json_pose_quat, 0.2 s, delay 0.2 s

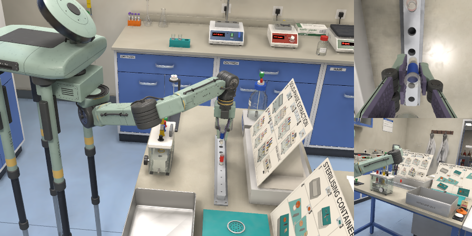R 759 112 122, 0 0 -100, -98 -22 0, 17. Base. Camera 992 -1361 1026, -25 84 -49, 95 30 3
{"arm": {"position": [0.759, 0.112, 0.122], "rotation": [0.000, -0.781, 0.625, 0.000], "gripper": 0.017}, "base": [0.000, 0.000, 0.000]}

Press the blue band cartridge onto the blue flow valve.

{"arm": {"position": [0.717, 0.094, 0.210], "rotation": [-0.001, -0.781, 0.625, -0.001], "gripper": 0.009}}
